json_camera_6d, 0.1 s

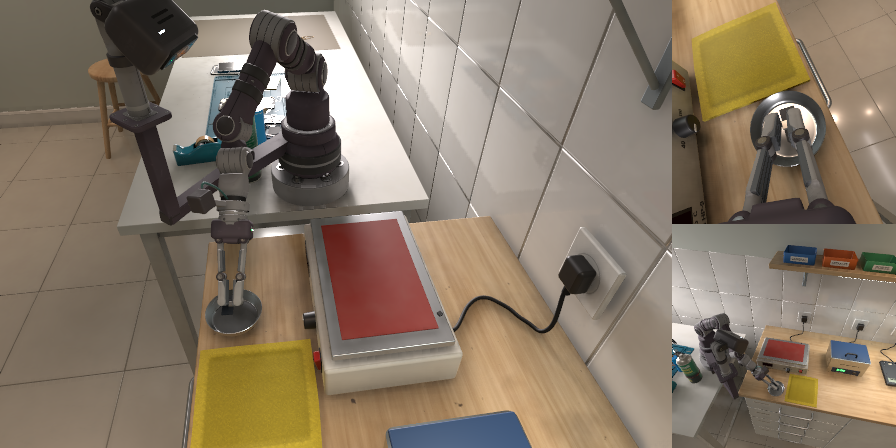R -147 97 617, 0 99 -11, -100 0 0, 7. Camera 526, 0 -76 -65
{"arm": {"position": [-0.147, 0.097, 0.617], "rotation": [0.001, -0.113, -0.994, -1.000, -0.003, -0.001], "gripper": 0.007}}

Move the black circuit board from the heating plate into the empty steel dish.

{"arm": {"position": [-0.147, 0.099, 0.619], "rotation": [0.002, -0.111, -0.994, -1.000, -0.003, -0.002], "gripper": 0.000}}
